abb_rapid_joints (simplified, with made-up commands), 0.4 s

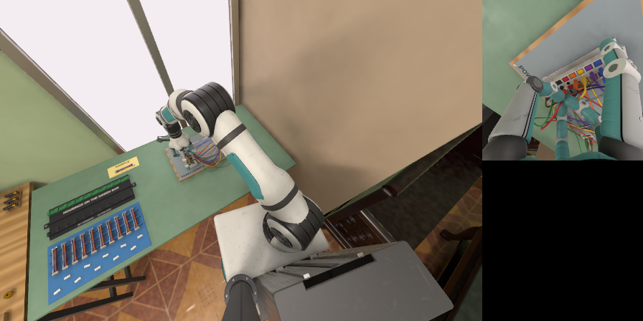R joints -30 51 80 2 57 101, 575 301 73, -13 -4 -99, 31 -95 0, 3, tips 0 -9 132, 89 -29 145, 6 7 133, -7 7 132, -90 -29 145. Torso joints 701. Base. Camera 9 168 832, 50 -16 -85, -29 -96 0
MoveAbsJ [-29.5,50.8,80.4,2.0,56.5,100.5], v10, fine, tool0;
g_MoveTo 2.9;
Set_thumb [0.0,-8.7,132.5];
Set_index [89.5,-29.0,144.9];
Set_middle [6.5,7.4,132.7];
Set_ring [-6.7,7.2,132.4];
Set_little [-89.6,-29.2,144.9];
Set_torso [700.7];
Set_base [0.0,0.0,0.0];

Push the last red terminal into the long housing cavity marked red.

MoveAbsJ [-29.5,51.7,79.6,2.0,56.5,100.5], v20, fine, tool0;
g_MoveTo 0.0;
Set_thumb [0.0,-3.7,128.4];
Set_index [90.0,-29.2,144.7];
Set_middle [2.9,4.1,129.1];
Set_ring [-2.8,3.8,129.3];
Set_little [-90.0,-29.5,144.6];
Set_base [-0.1,0.0,0.0];
